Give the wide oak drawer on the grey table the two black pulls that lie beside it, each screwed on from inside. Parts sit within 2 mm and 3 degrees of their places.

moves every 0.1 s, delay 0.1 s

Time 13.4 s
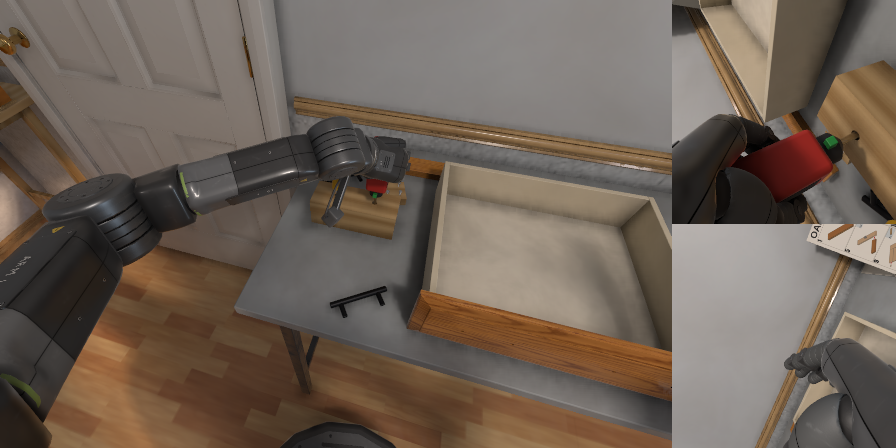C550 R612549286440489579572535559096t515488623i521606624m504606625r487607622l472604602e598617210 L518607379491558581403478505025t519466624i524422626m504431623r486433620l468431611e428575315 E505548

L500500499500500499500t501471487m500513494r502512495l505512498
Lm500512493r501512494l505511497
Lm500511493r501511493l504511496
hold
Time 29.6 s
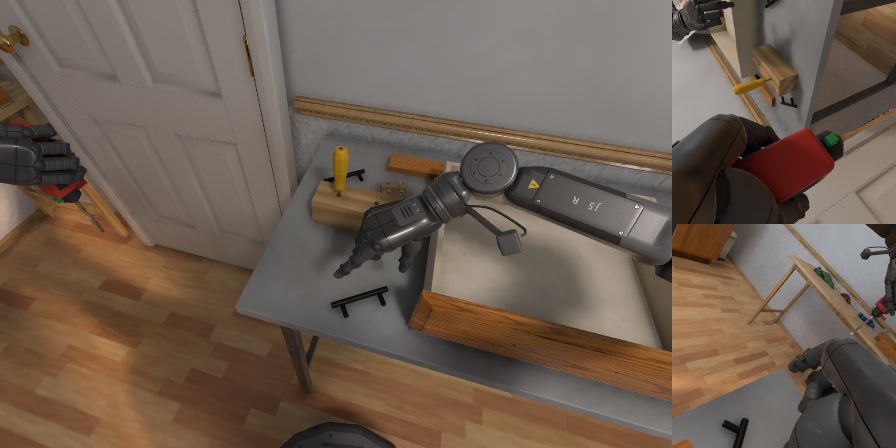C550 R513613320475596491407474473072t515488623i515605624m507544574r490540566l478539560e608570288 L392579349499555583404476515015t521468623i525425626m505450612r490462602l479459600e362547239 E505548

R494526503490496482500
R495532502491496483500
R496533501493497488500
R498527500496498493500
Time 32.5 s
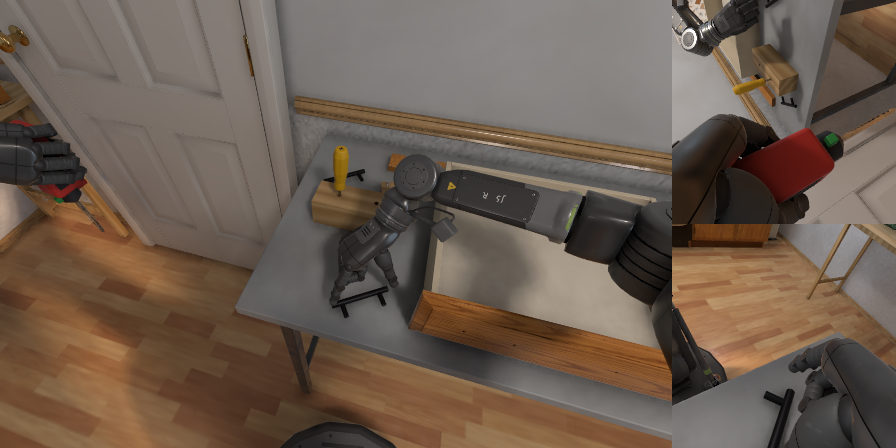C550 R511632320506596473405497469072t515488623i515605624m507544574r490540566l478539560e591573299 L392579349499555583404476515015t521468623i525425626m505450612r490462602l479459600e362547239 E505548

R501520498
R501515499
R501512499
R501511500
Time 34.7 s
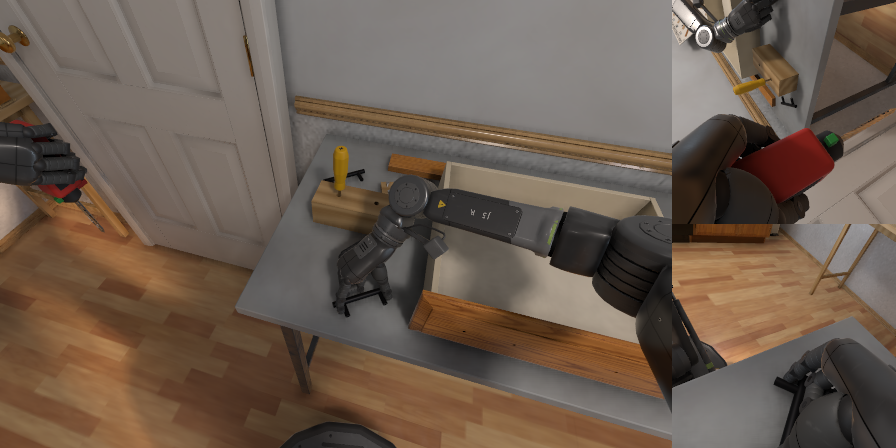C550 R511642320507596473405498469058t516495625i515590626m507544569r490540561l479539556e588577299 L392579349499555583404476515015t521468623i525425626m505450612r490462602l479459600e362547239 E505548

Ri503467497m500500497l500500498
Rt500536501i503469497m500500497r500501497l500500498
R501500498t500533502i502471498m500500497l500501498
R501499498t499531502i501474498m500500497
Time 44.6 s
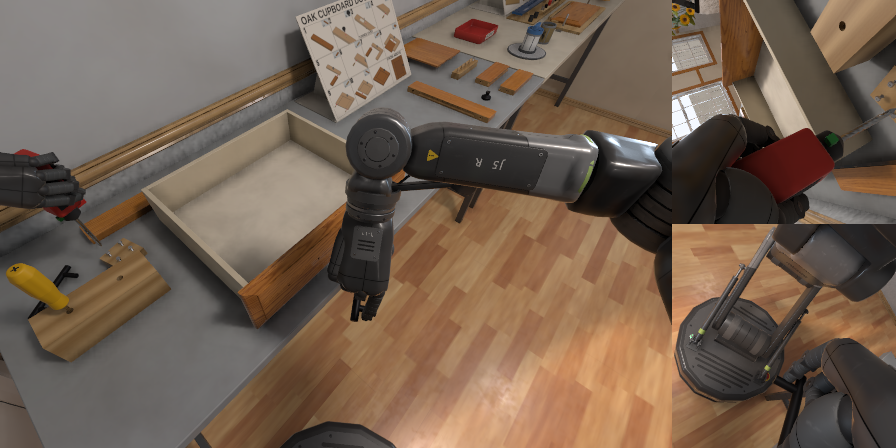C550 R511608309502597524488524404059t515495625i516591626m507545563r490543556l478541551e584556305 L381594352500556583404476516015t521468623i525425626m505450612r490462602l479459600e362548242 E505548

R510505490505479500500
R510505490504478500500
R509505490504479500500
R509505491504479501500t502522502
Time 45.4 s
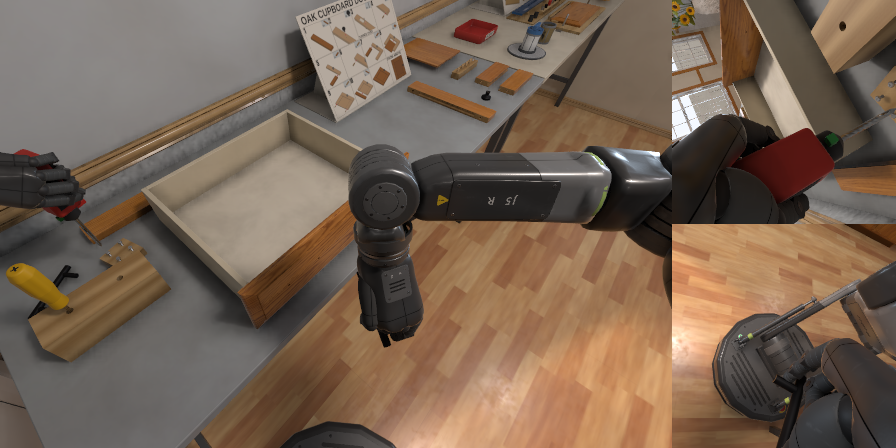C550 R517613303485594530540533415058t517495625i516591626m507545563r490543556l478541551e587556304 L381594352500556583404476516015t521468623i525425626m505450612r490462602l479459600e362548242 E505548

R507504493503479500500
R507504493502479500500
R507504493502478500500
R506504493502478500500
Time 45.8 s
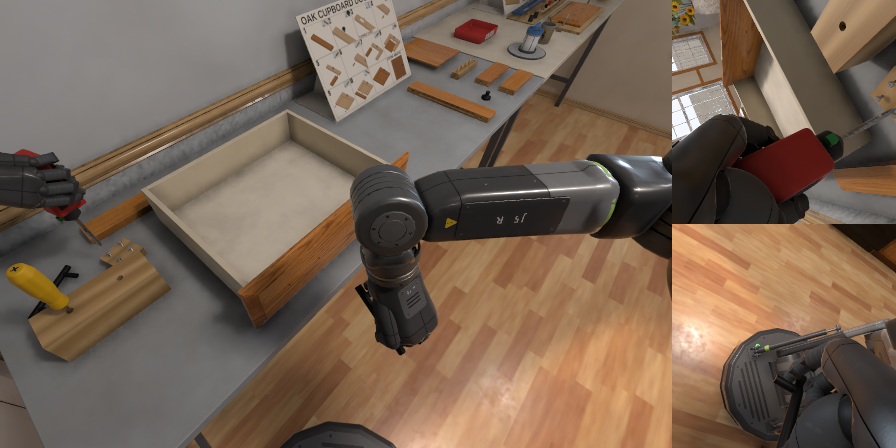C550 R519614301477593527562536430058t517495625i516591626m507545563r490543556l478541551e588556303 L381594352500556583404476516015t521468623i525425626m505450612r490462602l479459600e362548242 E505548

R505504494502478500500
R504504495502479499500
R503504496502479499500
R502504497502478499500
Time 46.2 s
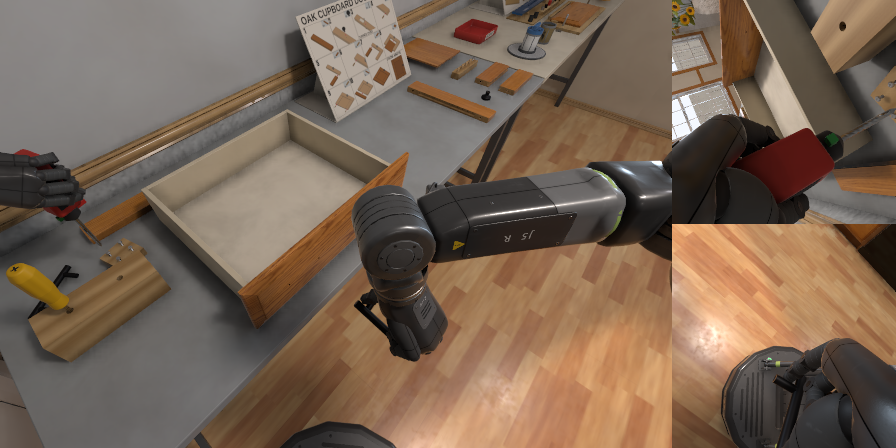C550 R520616299471593522579537451058t517495625i516591626m507545563r490543556l478541551e588556303 L381594352500556583404476516015t521468623i525425626m505450612r490462602l479459600e362548242 E505548

R500504499502478499500
R499505501502478498500
R497505502502479498500
R495505504503478498500e490496504
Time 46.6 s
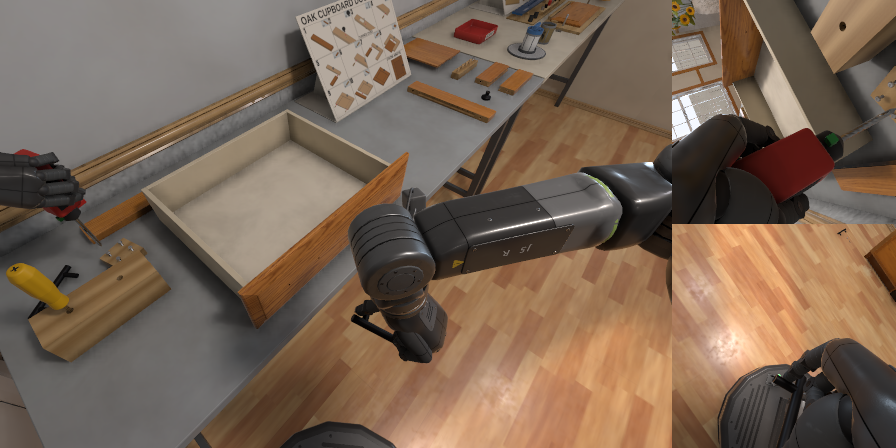C550 R519618299467593516590536476058t517495625i516591626m507545563r490543556l478541551e586556304 L381594352500556583404476516015t521468623i525425626m505450612r490462602l479459600e362548242 E505548

R493505507503479498500t499521502i501476499e487494505
R490505510504479497500
R487506513504479496500
R484505516504479496500
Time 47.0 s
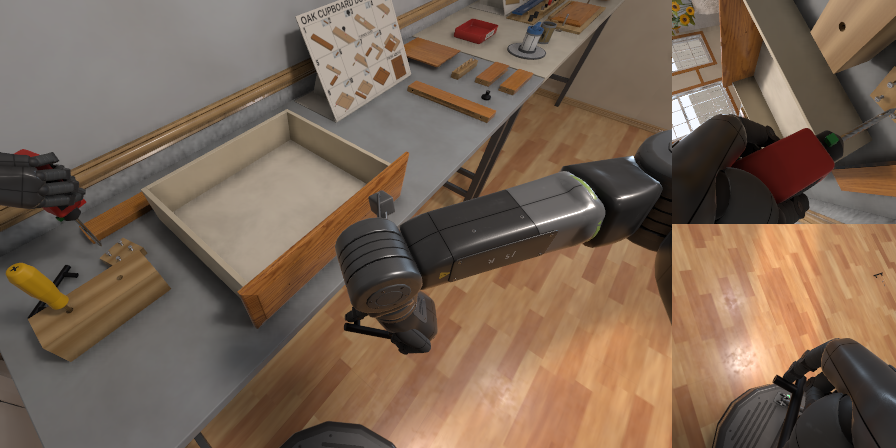C550 R515621302467594510594533504058t516495625i516591626m507545563r490543556l478541551e581554306 L381594352500556583404476516015t521468623i525425626m505450612r490462602l479459600e362548242 E505548

R481506519505480495500
R479506521505480495500
R477506522506480494500
R476505522507480494500
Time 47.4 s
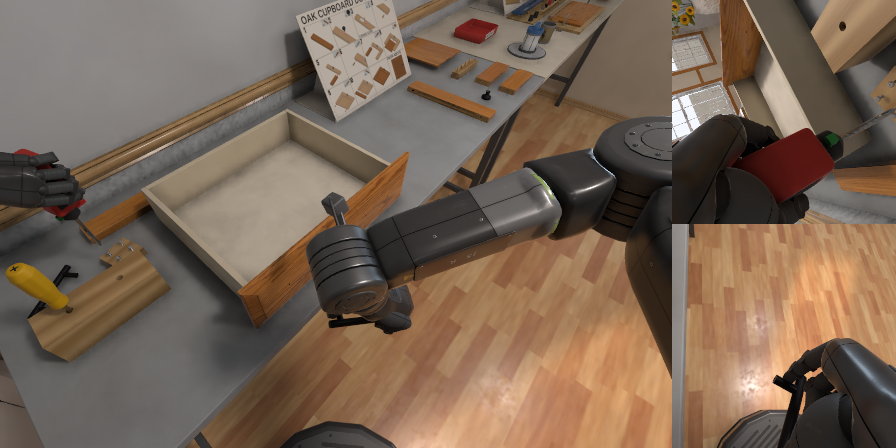C550 R508623310471595508592525530058t516495625i516591626m507545563r490543556l478541551e572553309 L381594352500556583404476516015t521468623i525425626m505450612r490462602l479459600e362548242 E505548

R475504522507480493500
R475503522507480492500
R476502521507481492500
R478501518507481491500e471499501
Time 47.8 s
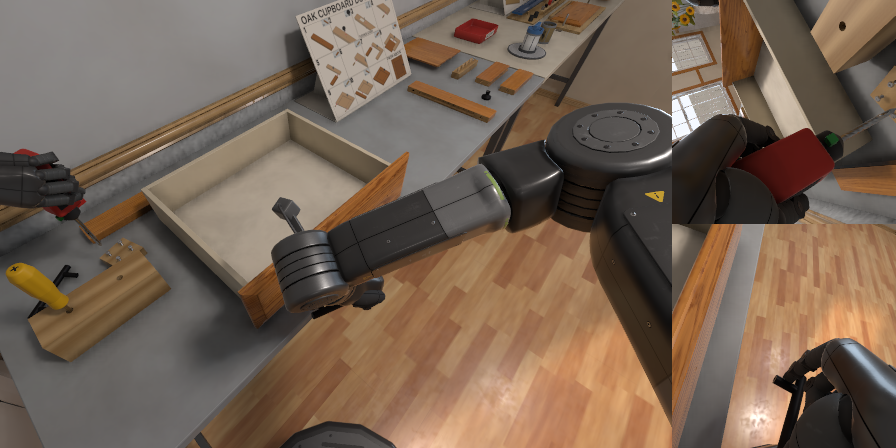C550 R498625318479597510583513554058t516495625i516591626m507545563r490543556l478541551e560550310 L382594352500556583404476516015t521468623i525425626m505450612r490462602l479459600e362548242 E505548

R481500514506482491500e477508500
R485500510505483491500e483512500
R491500505504486492500e489511500
R496500502503489494500e494506500
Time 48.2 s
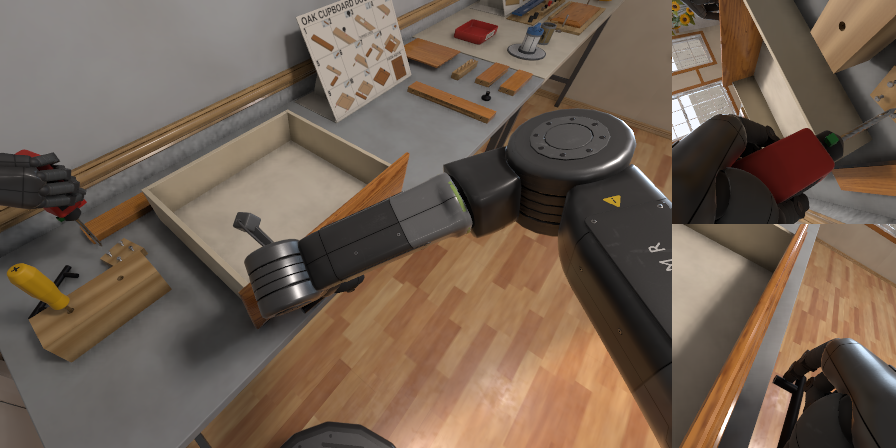C550 R492626323488599512569500572058t516495625i516590626m507545563r490543556l478541551e554553310 L382594352500556583404476516015t521468623i525425626m505450612r490462602l479459600e362548242 E505548

R499499500e497503500
Re499501500
R501499499500500500500
hold
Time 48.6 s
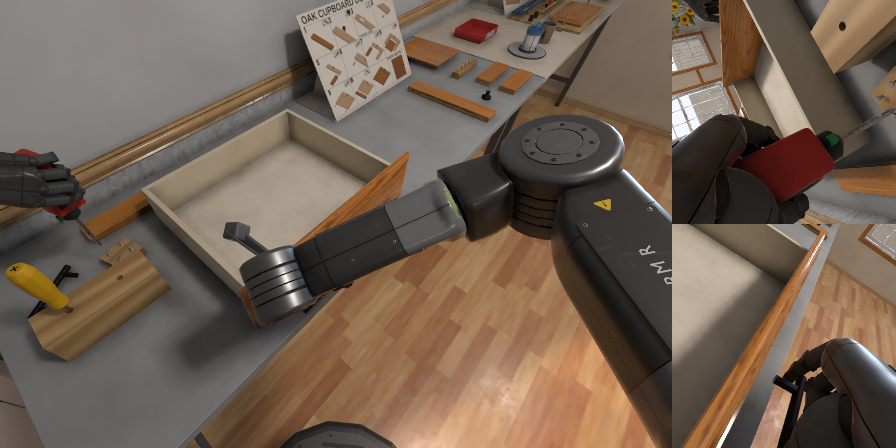C550 R492626323490599513566497575058t516495625i516590626m507545563r490543556l478541551e553554310 L382594352500556583404476516015t521468623i525425626m505450612r490462602l479459600e362548242 E505548

Rt501522503
hold
hold
hold
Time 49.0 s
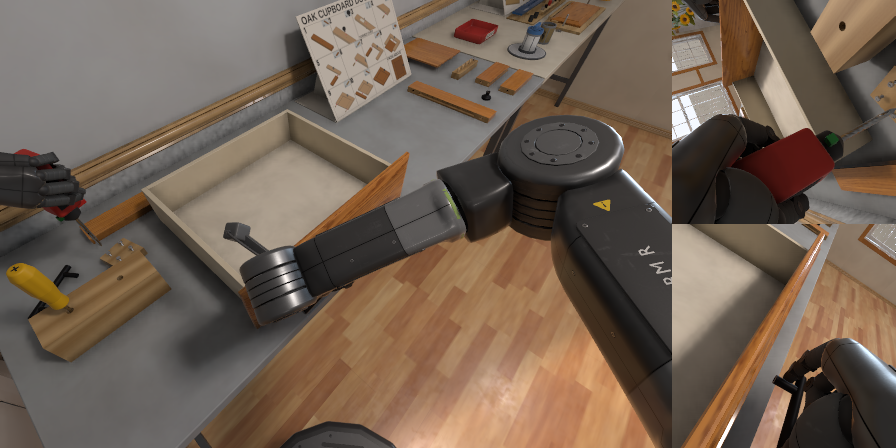C550 R492626323490599513566497575059t516494625i516590626m507545563r490543556l478541551e553554310 L382594352500556583404476516015t521468623i525425626m505450612r490462602l479459600e362548242 E505548

L502498500
hold
hold
hold
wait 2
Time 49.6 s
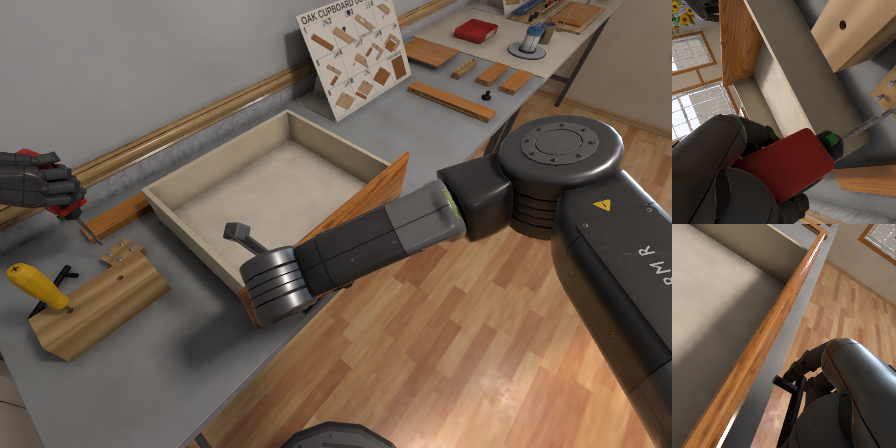C550 R492626323490599513566497575059t516494625i516590626m507545563r490543556l478541551e553554310 L382594352500556583404476516015t521468623i525425626m505450612r490462602l479459600e362548243 E505548

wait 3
L500504499
L500509499
L500512499
L500508499500500501500
L501506498
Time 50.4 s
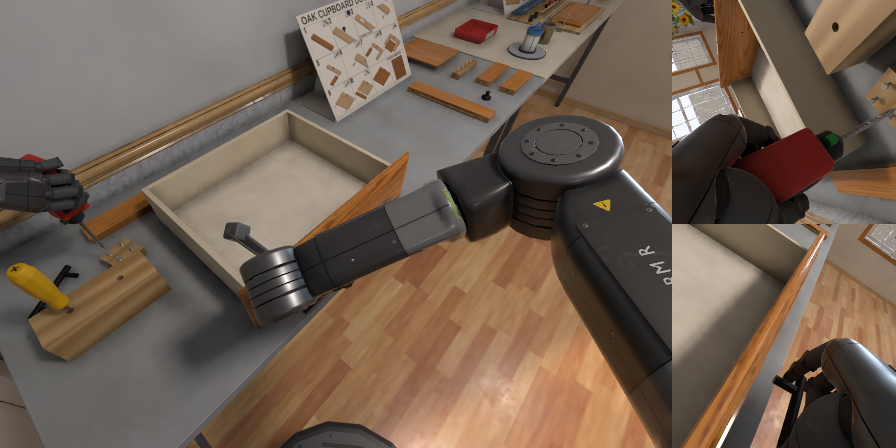C550 R492626323490599513566497575059t516494625i516590626m507545563r490543556l478541551e553554310 L381598352500556583404476516015t521468623i525425626m505450612r490462602l479459600e362549243 E505548

L501505498
L502505499
L501504499
L501503499
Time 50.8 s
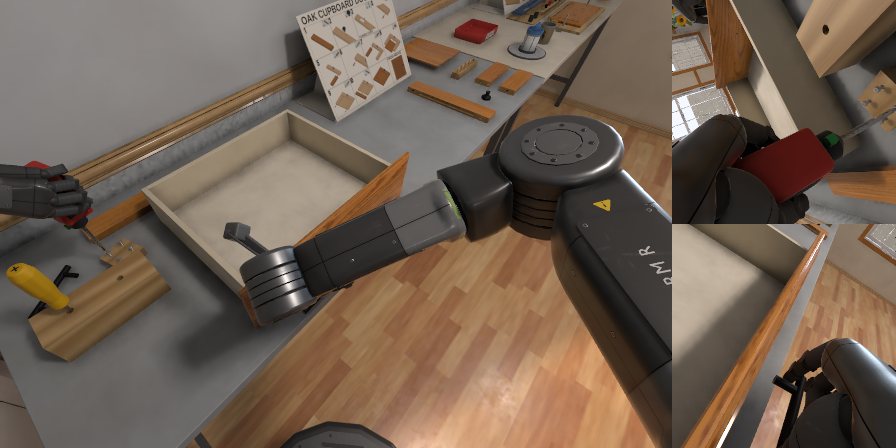C550 R492626323490599513566497575059t516494625i516590626m507545563r490543556l478541551e553554310 L381600352499556583404475516015t521468623i525425626m505450612r490462602l479459600e362549243 E505548

hold
hold
L501500500
L501494500
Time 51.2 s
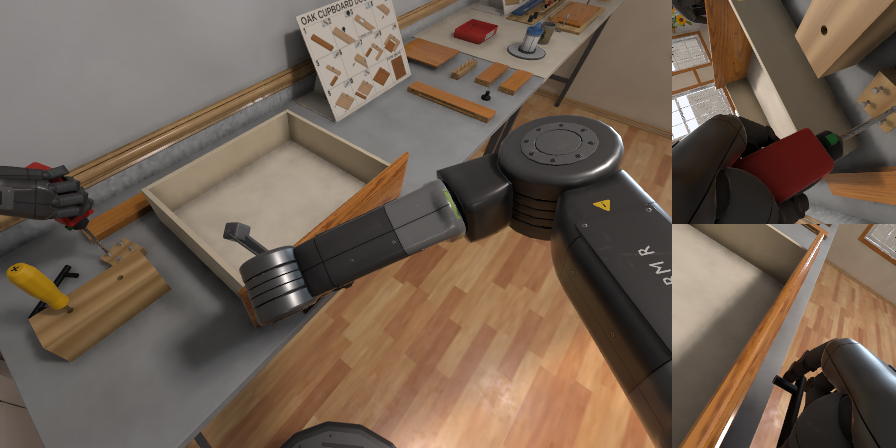C550 R492626323490599513566497575059t516494625i516590626m507545563r490543556l478541551e553554310 L381600352499556583404475516015t521467623i524425626m505450612r490462602l478459600e362549244 E505548

L501486500t498477491
L501477499
L502473499
L502472499
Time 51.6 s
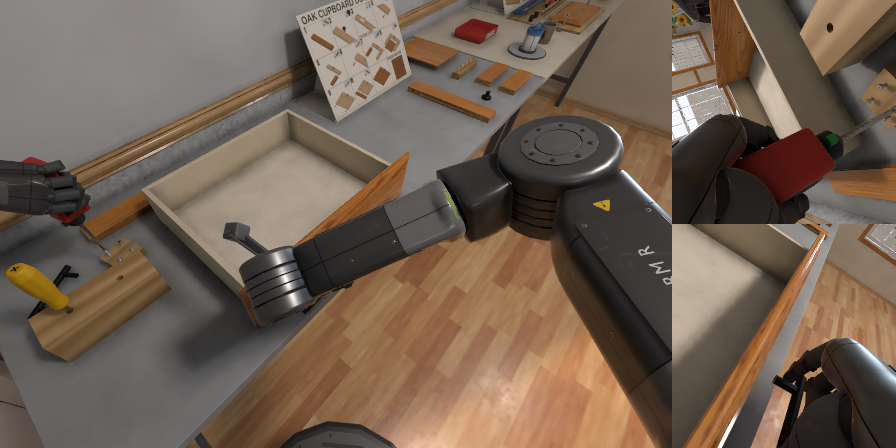C550 R492626323490599513566497575059t516494625i516590626m507545563r490543556l478541551e553554310 L381596352499556583404475516015t521468623i524425626m505450612r490462602l479459600e363548242 E505548

L502475499
L501483499
L501491499
hold
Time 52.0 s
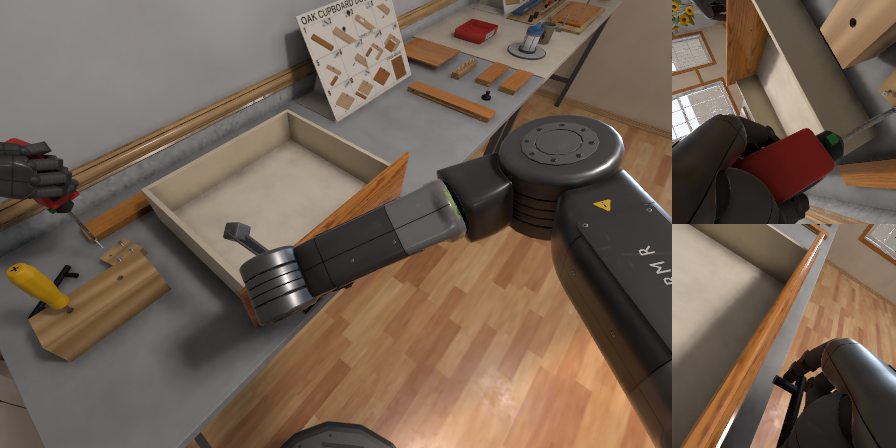C550 R492626323490599513566497575059t516494625i516590626m507545563r490543556l478541551e553554310 L382588352499556583404475516015t521468623i524425626m505450612r490462602l479459600e362548242 E505548

hold
hold
L502488500498500499500
L503478501496499498500
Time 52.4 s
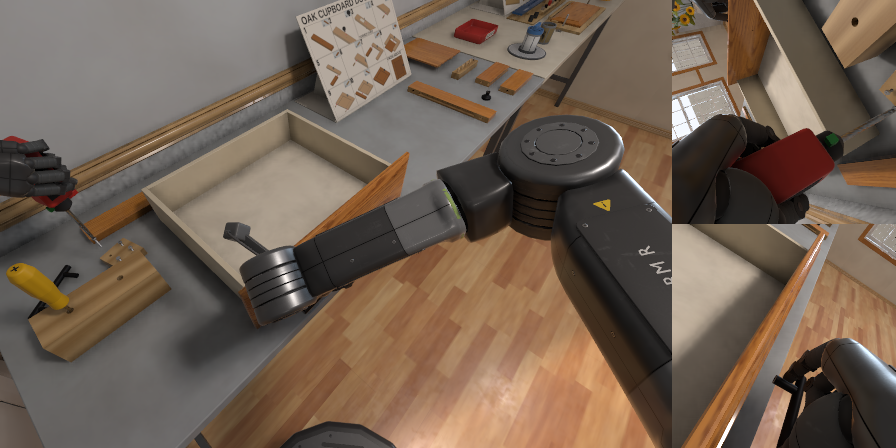C550 R492626323490599513566497575059t516494625i516590626m507545563r490543556l478541551e553554310 L382588352499556583404475516015t521468623i524425626m505450612r490462602l479459600e362548242 E505548

L506471504491497496500
L509474507487496493500
L512482510483494491500
L514491512482494490500
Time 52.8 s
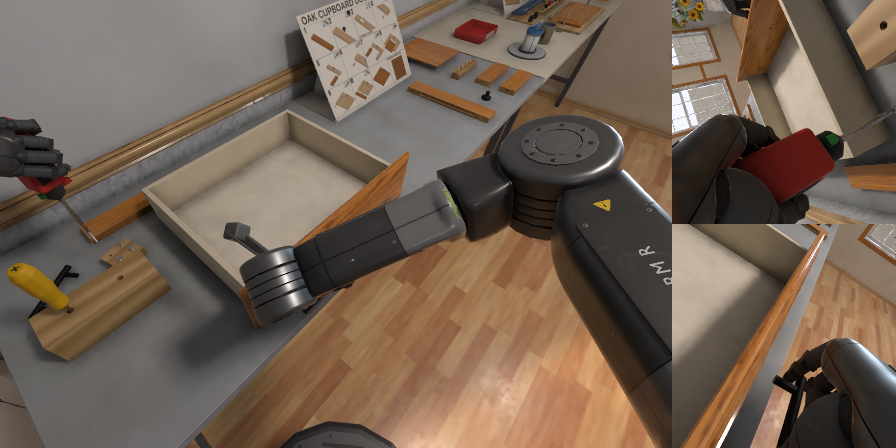C550 R492626323490599513566497575059t516494625i516590626m507545563r490543556l478541551e553554310 L383580354501566575402484515015t521468623i524425626m505450612r490462602l479459600e363550250 E505548

L516500512482494490500
L517503513482494490500
L517505512482494490500e509505532
L519505512481493490500
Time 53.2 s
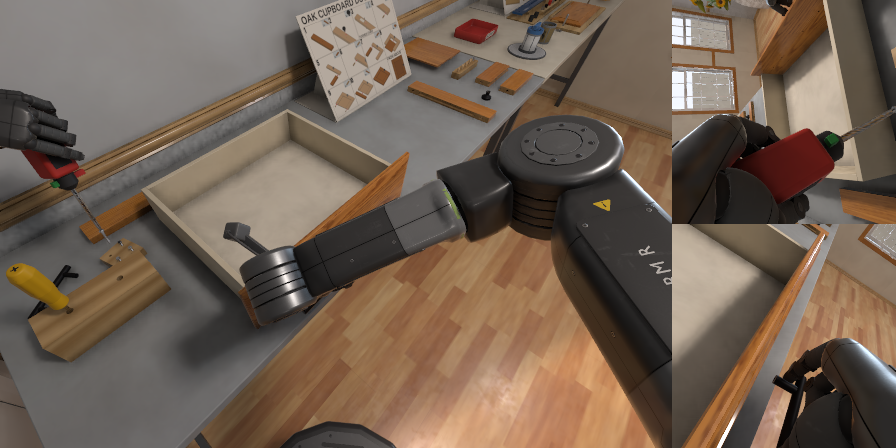C550 R492626323490599513566497575059t516494625i516590626m507545563r490543556l478541551e553554310 L389581358505581558400500509015t521468623i524425626m505450612r490462602l479459600e366554262 E505548

R501498499 L522504512481493492500
L525504512481493493500
L528503512481492494500
L529505511481492494500
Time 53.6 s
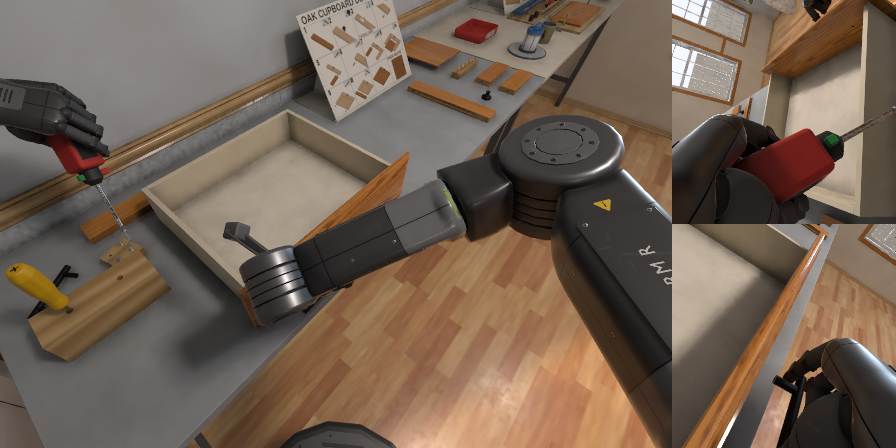C550 R492626323490599513566497575059t516494625i516590626m507545563r490543556l478541551e553554310 L397584362511592537401512499015t521468623i524425626m505450612r490462602l479459600e371555274 E505548

L532507510481491495500
L533511509481491496500
L535515509481491497500
L535520509481491498500
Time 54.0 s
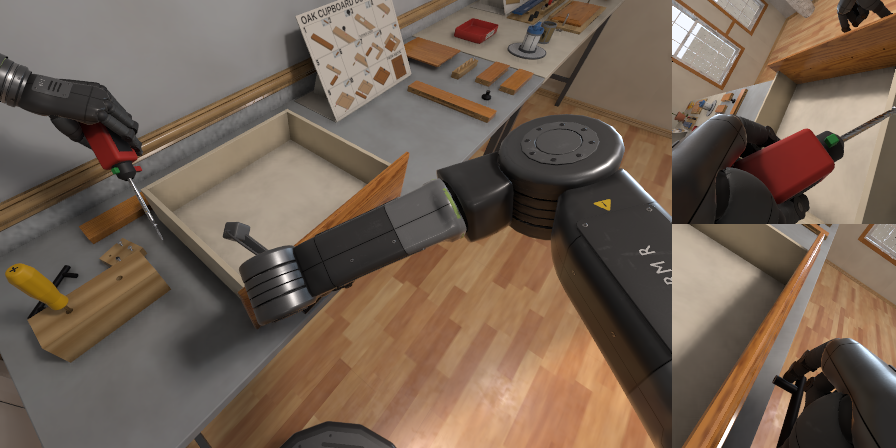C550 R492626323490599513566497575059t516494625i516590626m507545563r490543556l478541551e553554310 L409588365514598514403516484015t521468623i524425626m505450612r490462602l479459600e377556284 E505548

L536524509481490498500
L536527509481490498500
L537530508481490498500
L537532507481490499500
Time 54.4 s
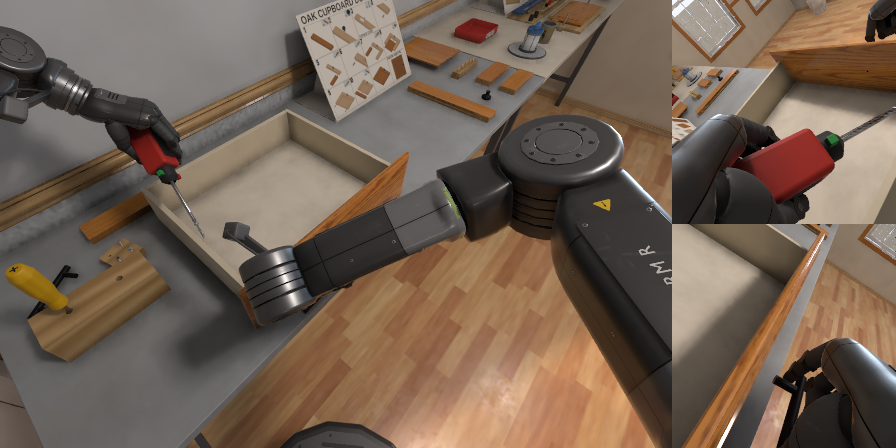C550 R492626323490599513566497575059t516494625i516590626m507545563r490543556l478541551e553554310 L422598368517598491406513468015t521468623i524425626m505450612r490462602l479459600e384560293 E505548

L536535507481490499500
L536537506481490499500
L537541505481491498500
L537543503482491498500
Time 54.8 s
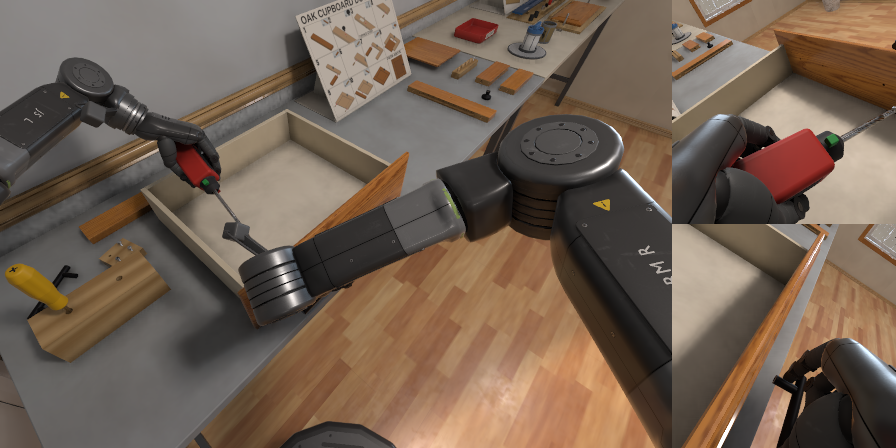C550 R492626323490599513566497575059t516494625i516590626m507545563r490543556l478541551e553554310 L435612370521593469411505454015t521468623i524425626m505450612r490462602l479459600e395566302 E505548

L535546500483492498500
L532546497484492499500
L525538494488495499500
L517528493493496499500
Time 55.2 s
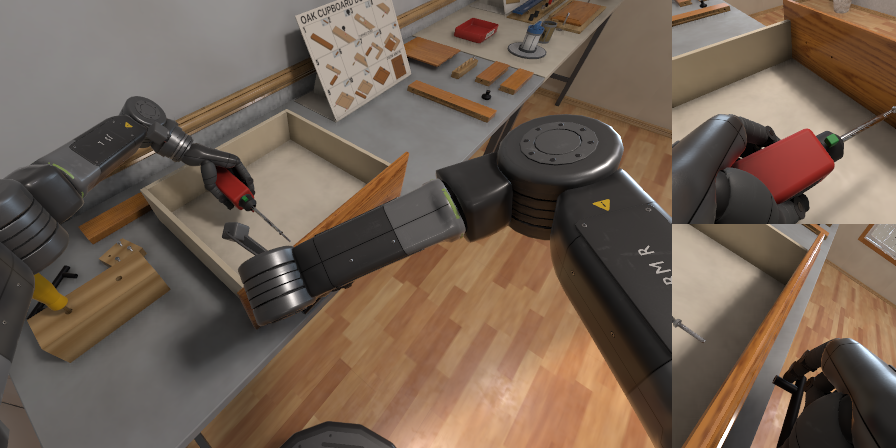C550 R492626323490599513566497575059t516494625i516590626m507545563r490543556l478541551e552554309 L448629370527583451416495445015t521468623i524425626m505450612r490462602l479459600e408574307 E505548

L508514495
L503504497500499500500
hold
L501497499
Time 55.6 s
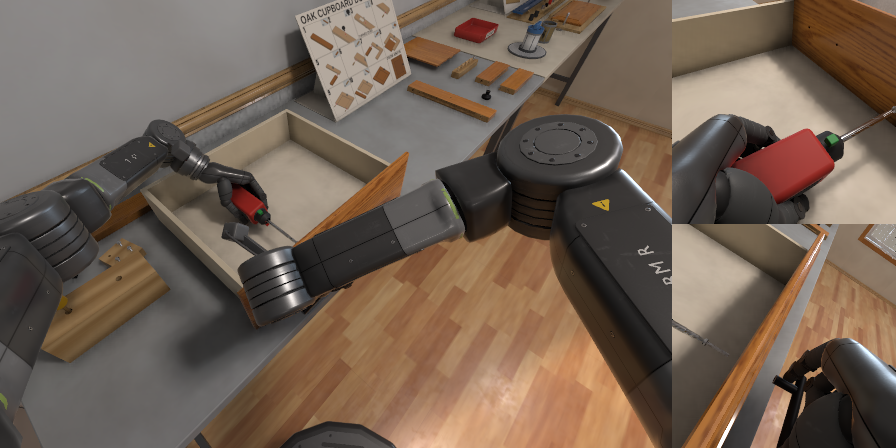C550 R492626323490599513566497575059t516494625i516590626m507545563r490543556l478541551e552554310 L451635369529581449418494444015t521468623i524425626m505450612r490462602l479459600e410576307 E505548

hold
hold
hold
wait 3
R499499500e500504500 L504497496
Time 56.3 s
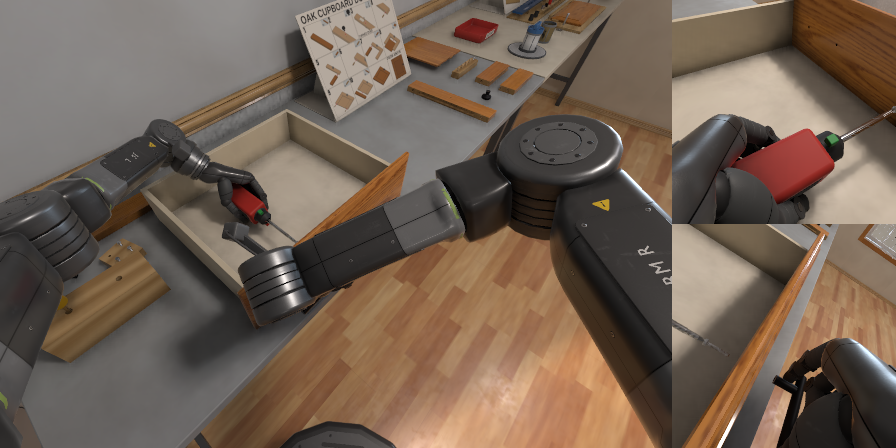C550 R492626323490599513566497575059t516494625i516590626m507545563r490543556l478541551e552554310 L451635369529581449418494444015t521468623i524425626m505450612r490462602l479459600e410576307 E505548

R497499502e498510499 L506496494
R496499503e499512499 L506497494
R496498503500501500500e498510499
Re497507499
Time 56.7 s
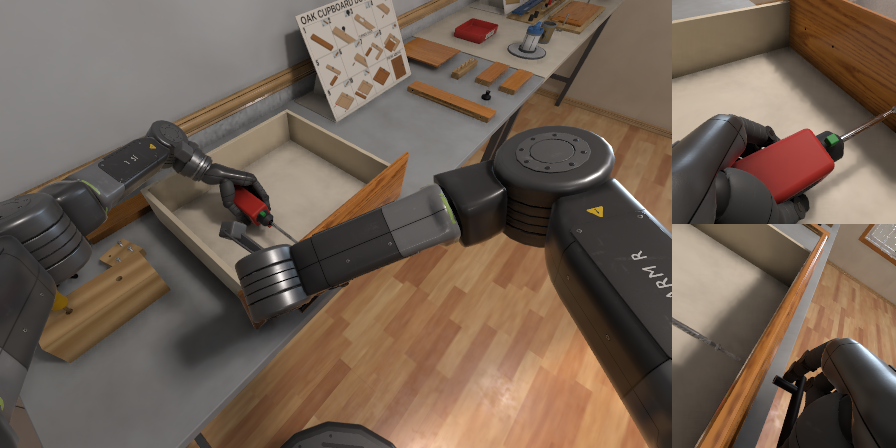C550 R490626324490599513566497575059t516494625i516590626m507545563r490543556l478541551e552558309 L452635367529581449418494444015t521468623i524425626m505450612r490462602l479459600e408577306 E505548

L501497499
hold
R501499499 L501497499
hold
L501497499
R500498500e501504500 L502497499500501499500
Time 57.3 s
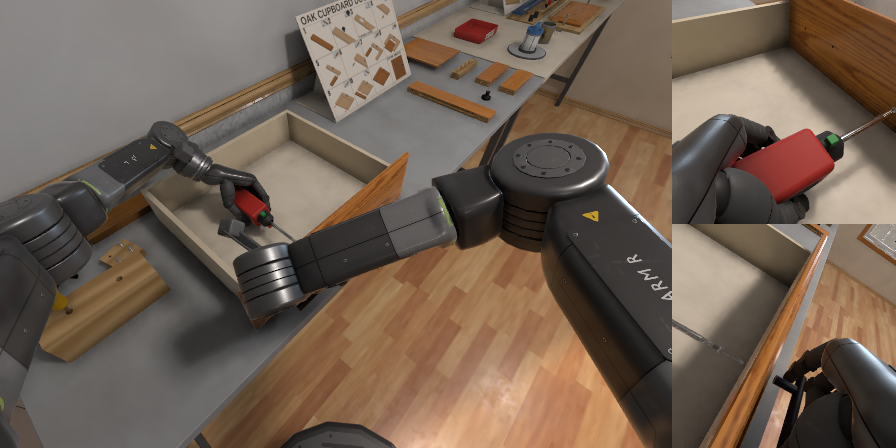C550 R490626324490599513566497575059t516494625i516590626m507545563r490543556l478541551e552559309 L452635367529581449418494444015t521468623i524425626m505450612r490462602l479459600e408577306 E505548

Re502506500 L502496498
hold
R501499499 L502496498
hold
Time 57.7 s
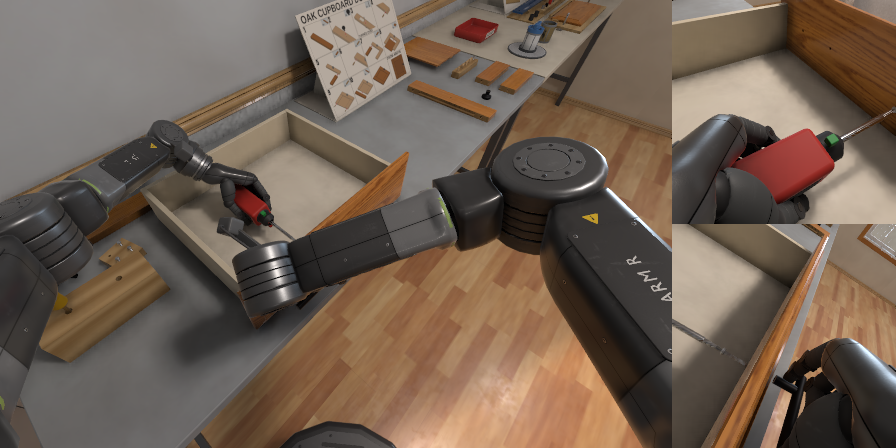C550 R490626325490599513566497575059t516494625i516590626m507545563r490543556l478541551e552560309 L453634367529581448417494444015t521468623i524425626m505450612r490462602l479459600e408576306 E505548

hold
hold
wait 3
L501497498
hold
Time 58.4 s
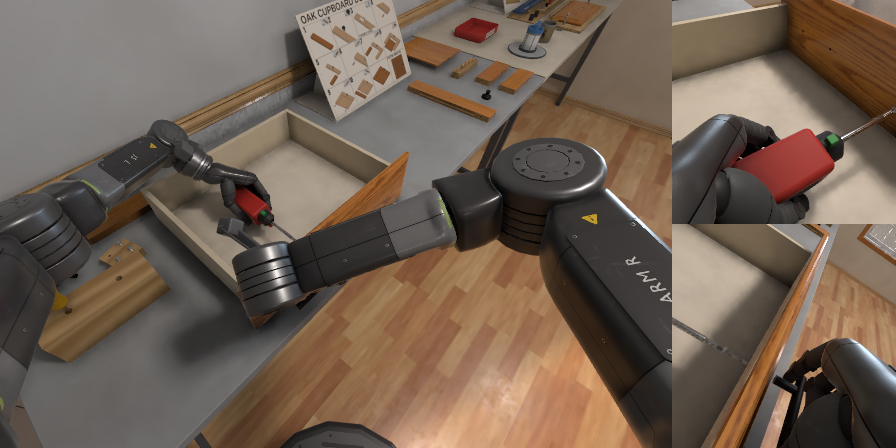C550 R490626324490599513566497575059t516494625i516590626m507545563r490543556l478541551e552560309 L453634367529581448417494444015t521468623i524425626m505450612r490462602l479459600e408576306 E505548

hold
hold
Re500504499 L501498498
R500499500 L502498498
Re500507499 L503499497501499500500
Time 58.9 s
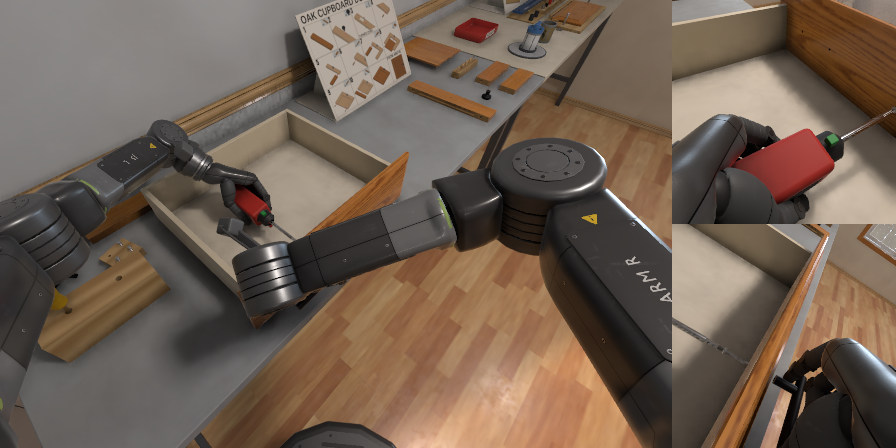C550 R490626325490599513566497575059t516494625i516590626m507545563r490543556l478541551e553561309 L453634367529581448417494444015t521468623i524425626m505450612r490462602l479459600e407576306 E505548

R500498500
hold
hold
hold
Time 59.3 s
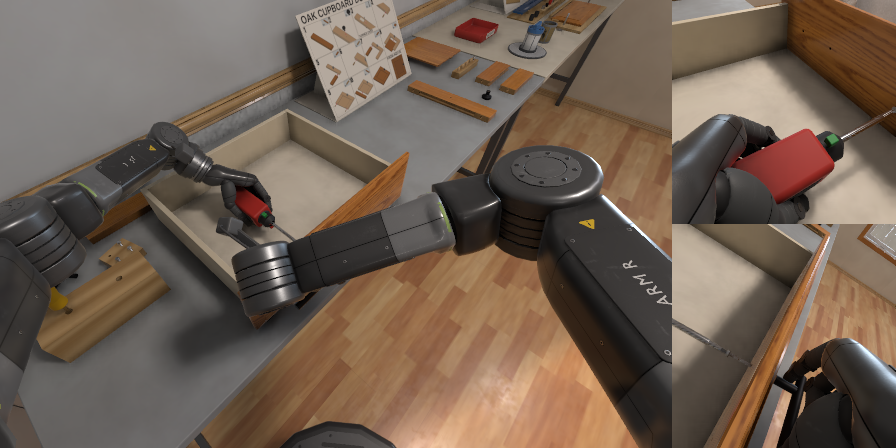C550 R489626325490599513566497575059t516494625i516590626m507545563r490543556l478541551e553562309 L453635366530581449418495444015t521468623i524425626m505450612r490462602l479459600e406577305 E505548

hold
hold
hold
hold
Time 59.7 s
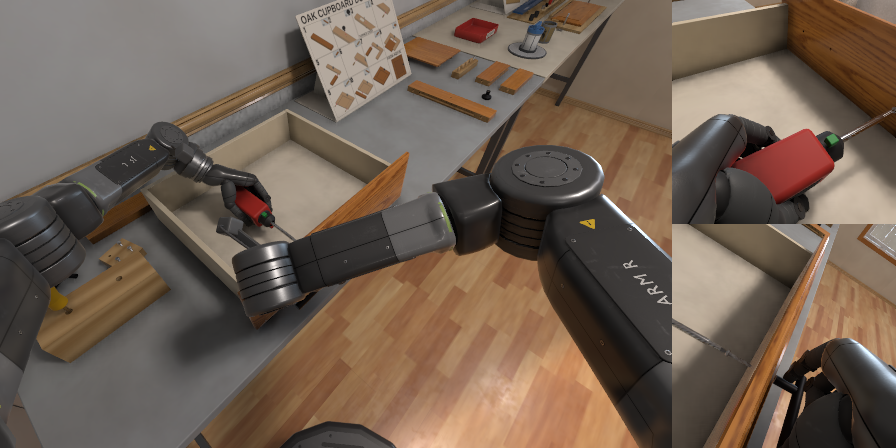C550 R489626325490599513566497575059t516494625i516590626m507545563r490543556l478541551e553562309 L453635366530581449418495443015t521468623i524425626m505450612r490462602l479459600e406577305 E505548

hold
L500497500
L497497502
L495497504
R501498499 L494498505
hold
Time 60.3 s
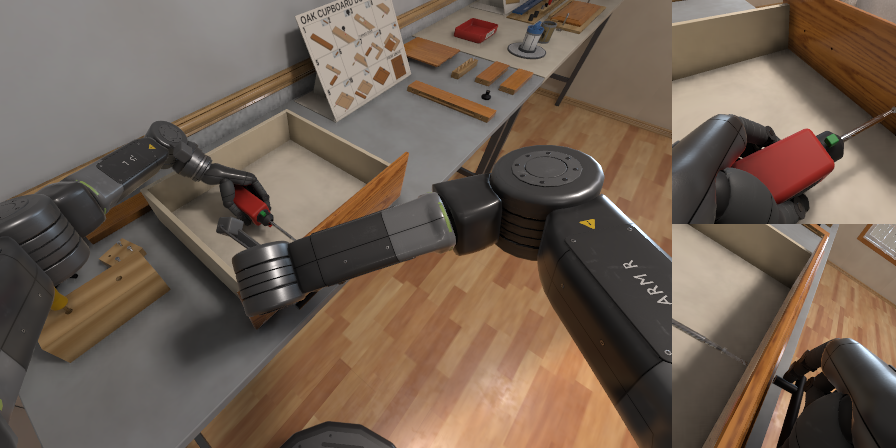C550 R489626325490599513566497575059t516494625i516590626m507545563r490543556l478541551e553562309 L452634367530581449418495443015t521468623i524425626m505450612r490462602l479459600e407577306 E505548

L499498501
L500497499
hold
Rt499522503
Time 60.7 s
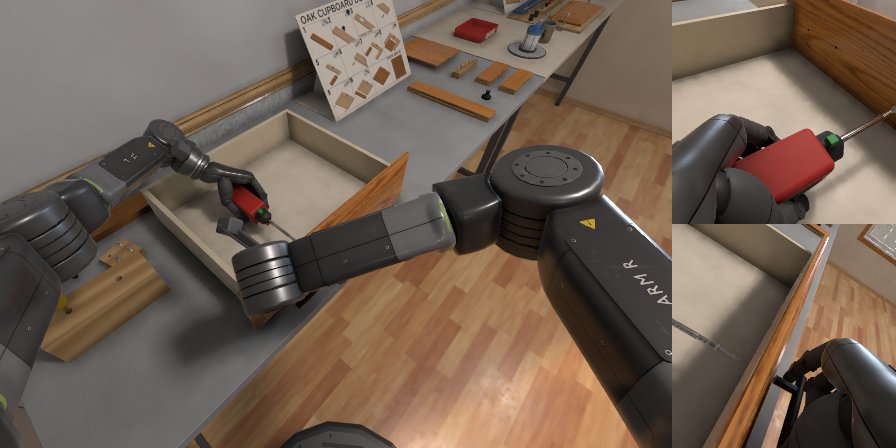C550 R489626325490599513566497575059t516494625i516590626m507545563r490543556l478541551e553562309 L451635369530581449418495444015t521468623i524425626m505450612r490462602l479459600e409576307 E505548

hold
hold
hold
hold
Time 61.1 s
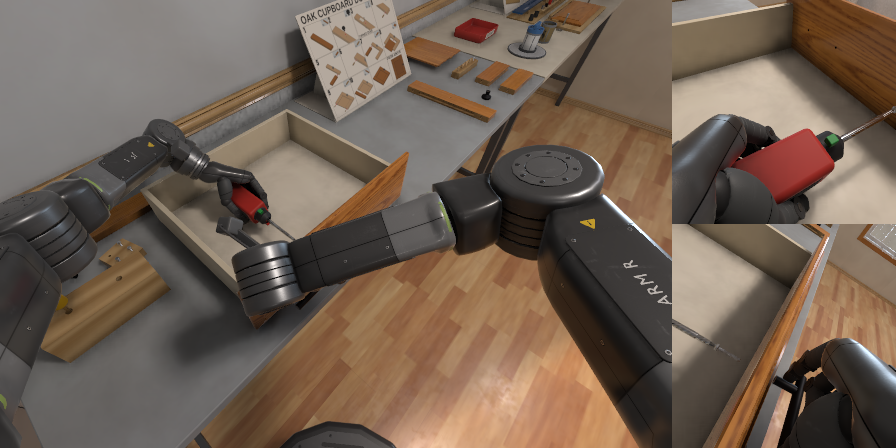C550 R489626325490599513566497575059t515494625i516590626m507545563r490543556l478541551e553562309 L451635369530581449418495444015t521468623i524425626m505450612r490462602l479459600e409576307 E505548

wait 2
R502499498e501505499 L503497496
R503499497501501500500e503509499 L505497494
Rt501522503 L505497494
L503498497
hold
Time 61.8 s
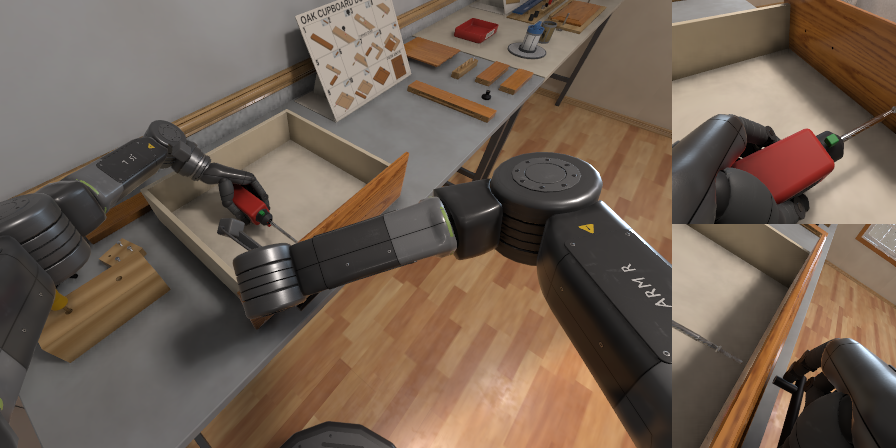C550 R490626324491599513567496574059t515494625i516590626m507545563r490543556l478541551e553564309 L452634367529581449418495444015t521468623i524425626m505450612r490462602l479459600e407576306 E505548

R501499499
hold
hold
R500498499e501505499 L502497498
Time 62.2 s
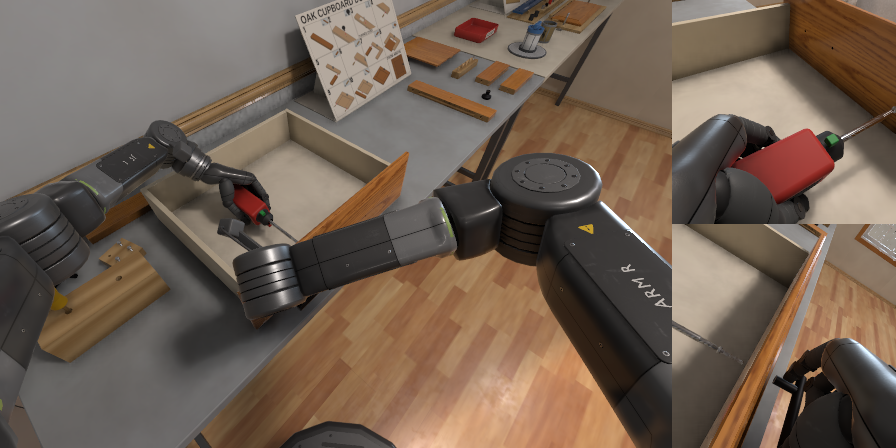C550 R490626324491599514567496574059t515494625i516590626m507545563r490543556l478541551e553564309 L452634367530581449418495444015t521468623i524425626m505450612r490462602l479459600e407577306 E505548

Re500508498
L502497498500501500500
L502497498
hold
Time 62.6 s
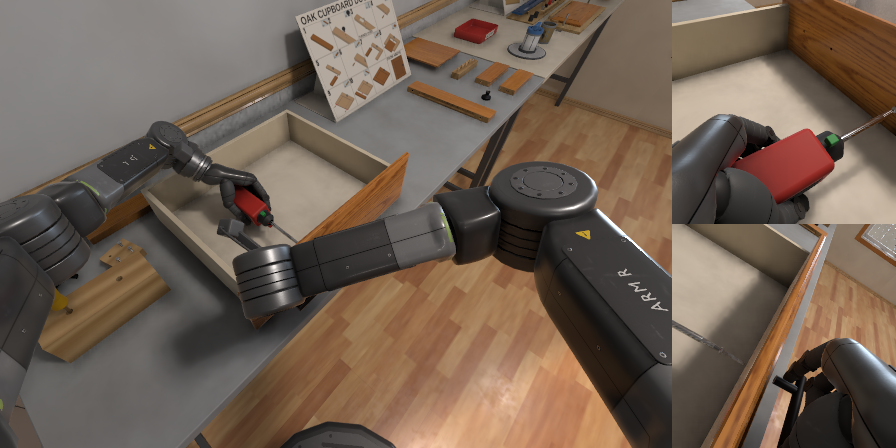C550 R490626325491599514567496574059t515494625i516590626m507545563r490543556l478541551e554567308 L453635367529581449417495444015t521468623i524425626m505450612r490462602l479459600e408577306 E505548

R501499499
hold
Rt502522503
hold
R500499500 L502497498
Re500506499
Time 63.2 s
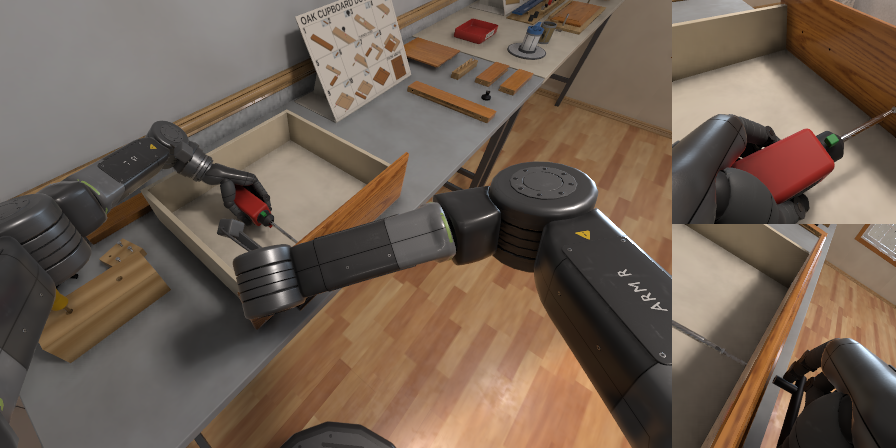C550 R490626325491599514567496574059t517494625i515590626m507545563r490543556l478541551e554567308 L453634367529581449417495444015t521468623i524425626m505450612r490462602l479459600e407577306 E505548

L502498497
R500498499 L502498497
L502498497500499500500
hold
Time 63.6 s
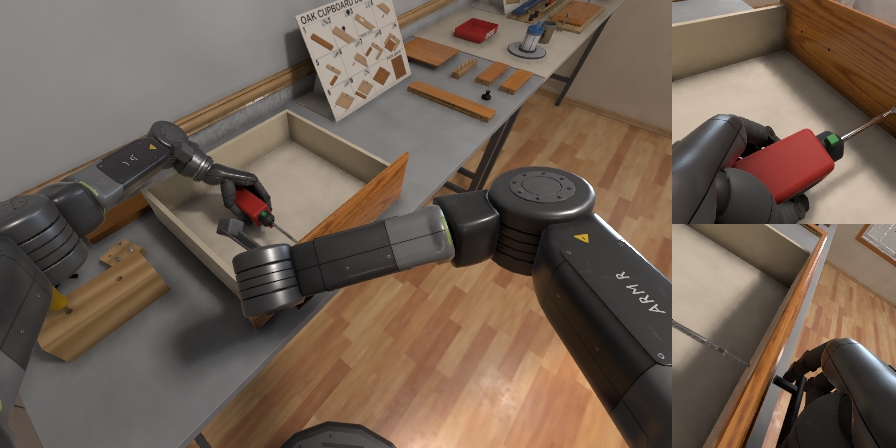C550 R489626325491599514567496574059t517494625i515590626m507545563r490543556l478541551e554568308 L453634366529581449417495444015t521468623i524425626m505450612r490462602l479459600e406577306 E505548

hold
hold
hold
L500498500
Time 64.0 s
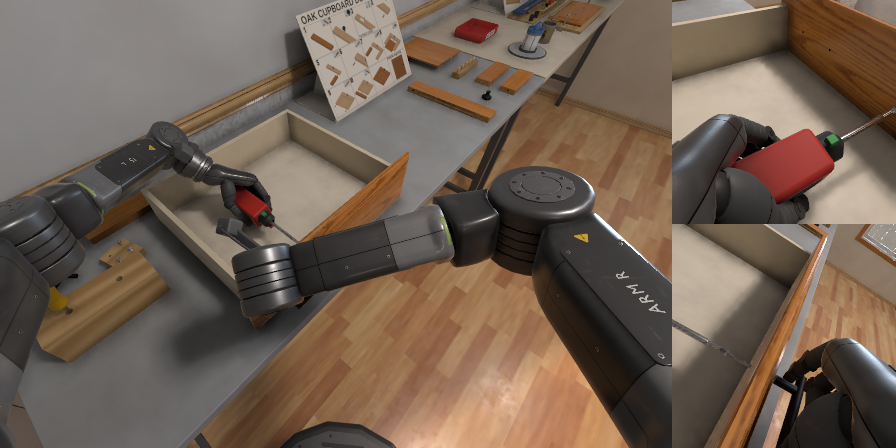C550 R489626325491599514567496574059t517494625i515590626m507545563r490543556l478541551e554568308 L453634366530581449418495444015t521468623i524425626m505450612r490462602l479459600e406577305 E505548

Rt499522503 L498498503
L495498505
R501499499 L494498506
hold
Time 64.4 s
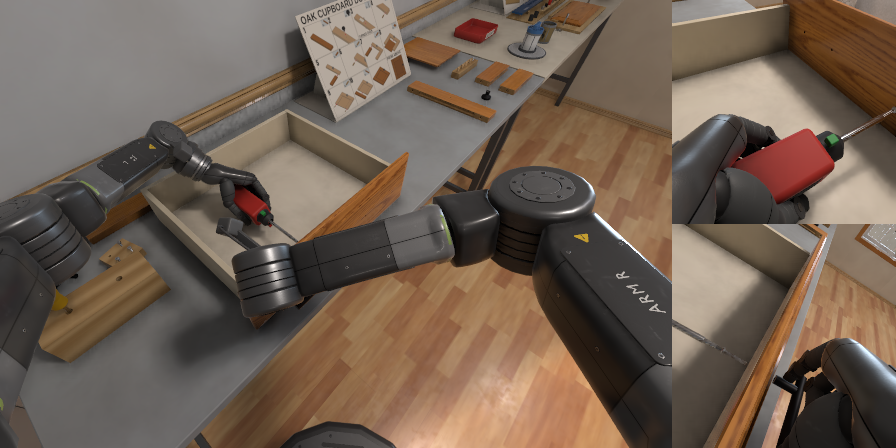C550 R489626325491599514567496574059t516494625i515590626m507545563r490543556l478541551e554568308 L452634368530581449418495444015t521468623i524425626m505450612r490462602l479459600e409576307 E505548

hold
hold
hold
hold
